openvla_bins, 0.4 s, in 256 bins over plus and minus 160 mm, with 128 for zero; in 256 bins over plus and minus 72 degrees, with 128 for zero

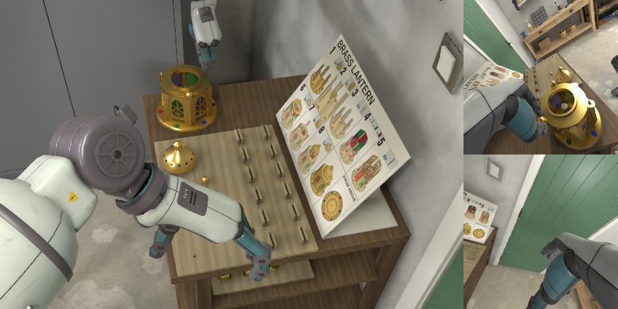R -35 142 778, -2 66 75, 99 11 -7, 119, tips 21 -14 152, 30 130 154, 6 130 155. L -73 -250 1503, -1 66 75, -36 -71 61, 3, tips 21 -42 152, 24 -75 154, 9 -56 79. Base. Camera 1109, 2 -66 -75

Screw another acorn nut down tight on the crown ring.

128 128 128 128 128 128 255 128 128 128 128 128 128 128 128 128 127 129 128 126 180 187 0 128 128 128 128 128 128 128 128 128 128 128 128
